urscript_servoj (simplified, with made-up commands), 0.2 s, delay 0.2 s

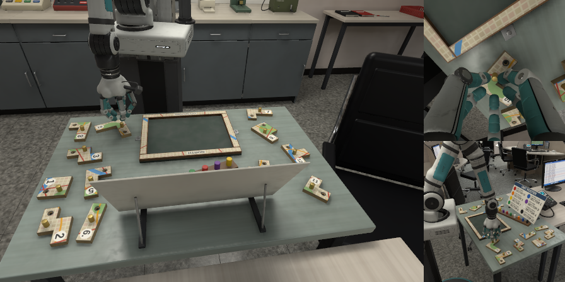R joints -1 24 142 1 15 71, 375 7 66, -1 0 -100, 33 -95 0, 30, tips 0 -23 147, 21 -7 146, 14 18 147, -14 18 147, -21 -7 146. Torso joints 725. Base. Camera 1134 364 568, -79 -2 -62, -6 100 4
servoj([-0.0188, 0.4135, 2.4763, 0.0105, 0.2578, 1.2477])
rq_move(206)
set_thumb([0.000, -0.023, 0.147])
set_index([0.021, -0.007, 0.146])
set_middle([0.014, 0.018, 0.147])
set_ring([-0.014, 0.018, 0.147])
set_little([-0.021, -0.007, 0.146])
set_torso([0.725])
set_base([0.000, 0.000, 0.0000])

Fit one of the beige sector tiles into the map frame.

servoj([-0.0213, 0.4383, 2.4751, -0.0190, 0.2295, 1.2943])
set_thumb([0.000, -0.023, 0.146])
set_index([0.022, -0.007, 0.146])
set_middle([0.014, 0.019, 0.146])
set_ring([-0.014, 0.019, 0.146])
set_little([-0.022, -0.007, 0.146])
